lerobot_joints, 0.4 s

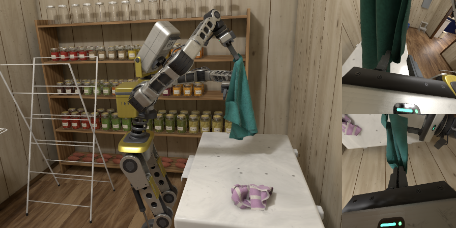R joints 131 25 -80 73 -84 103 45, 494 -122 1367, 53 5 -85, -9 100 0, 2. L joints 92 28 -86 82 -27 50 -68, 472 -71 1162, -16 -94 -31, -99 17 0, 45. Torso joints 437. Base. Camera 388 -1528 1535, -14 94 -30, 99 13 -4
{"right_j1.pos": 130.8, "right_j2.pos": 24.9, "right_j3.pos": -80.2, "right_j4.pos": 72.9, "right_j5.pos": -84.3, "right_j6.pos": 103.2, "right_j7.pos": 45.5, "right_grip.pos": 2, "left_j1.pos": 92.1, "left_j2.pos": 28.2, "left_j3.pos": -86.4, "left_j4.pos": 82.2, "left_j5.pos": -26.6, "left_j6.pos": 50.4, "left_j7.pos": -67.5, "left_grip.pos": 41, "t1.pos": 437.0, "forward.pos": 0.0, "left.pos": 0.0, "turn_left.pos": 0.0}

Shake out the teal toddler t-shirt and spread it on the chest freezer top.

{"right_j1.pos": 130.8, "right_j2.pos": 24.9, "right_j3.pos": -80.2, "right_j4.pos": 72.9, "right_j5.pos": -84.3, "right_j6.pos": 103.2, "right_j7.pos": 45.6, "right_grip.pos": 0, "left_j1.pos": 92.1, "left_j2.pos": 28.2, "left_j3.pos": -86.4, "left_j4.pos": 82.2, "left_j5.pos": -26.6, "left_j6.pos": 50.5, "left_j7.pos": -67.5, "left_grip.pos": 28, "t1.pos": 437.1, "forward.pos": 0.0, "left.pos": 0.0, "turn_left.pos": 0.0}
